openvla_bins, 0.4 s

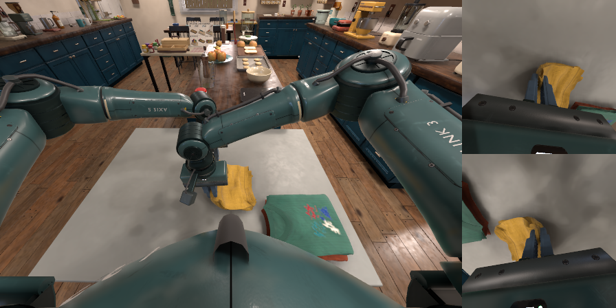R -57 116 461, 9 68 73, -100 7 5, 7. L -60 17 556, 8 69 72, 100 -5 -6, 8. Base. Head 0 46. Camera 1300, 0 -69 -72

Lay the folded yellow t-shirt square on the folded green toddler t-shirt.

145 109 109 128 125 131 10 144 109 109 128 124 132 16 128 128 128 128 128
